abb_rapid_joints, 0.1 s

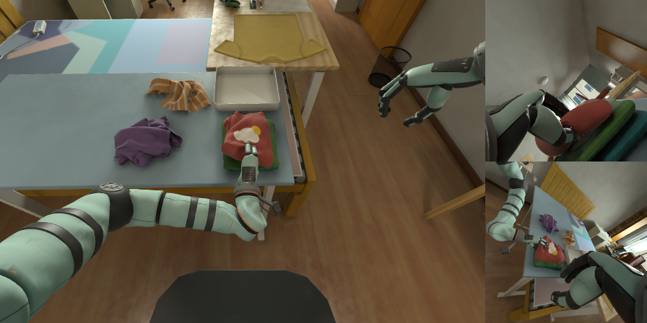R joints 40 94 -15 123 129 -75 15, 405 -275 1096, -1 0 -100, 64 77 -1, 26, tips 13 20 105, 18 59 105, 3 59 105. L joints 53 16 -90 91 -7 -115 144, 489 -24 852, 82 0 -57, -57 0 -82, 19, tips 14 -27 102, 17 -56 104, 3 -61 104. Torso joints 257. Base. Head 0 50. Camera 125 -2 1371, 55 0 -83, 0 -100 0
T_ROB_R: MoveAbsJ [39.6,94.4,-15.1,122.9,129.4,-75.2,14.6], vmax, fine, tool0;
T_ROB_R: g_MoveTo 26.1;
T_ROB_R: Set_thumb [12.8,20.0,104.5];
T_ROB_R: Set_index [17.7,58.6,105.1];
T_ROB_R: Set_middle [3.5,58.9,105.1];
T_ROB_L: MoveAbsJ [53.5,16.4,-89.7,90.7,-6.8,-114.6,143.7], vmax, fine, tool0;
T_ROB_L: g_MoveTo 19.1;
T_ROB_L: Set_thumb [13.6,-26.6,102.3];
T_ROB_L: Set_index [17.5,-56.0,103.8];
T_ROB_L: Set_middle [3.4,-60.6,104.3];
Set_torso [256.8];
Set_base [0.0,0.0,0.0];
Set_head [0.1,50.1];

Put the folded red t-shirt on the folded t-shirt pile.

T_ROB_R: g_MoveTo 26.5;
T_ROB_R: Set_thumb [12.7,19.2,104.4];
T_ROB_R: Set_middle [3.5,59.5,105.4];
T_ROB_L: MoveAbsJ [53.5,16.5,-89.6,91.0,-6.7,-114.7,143.6], vmax, fine, tool0;
T_ROB_L: g_MoveTo 12.7;
T_ROB_L: Set_thumb [13.6,-28.6,102.4];
T_ROB_L: Set_index [17.5,-52.9,103.1];
T_ROB_L: Set_middle [3.4,-56.2,103.8];
Set_base [0.0,-0.2,0.0];
Set_head [0.2,49.9];
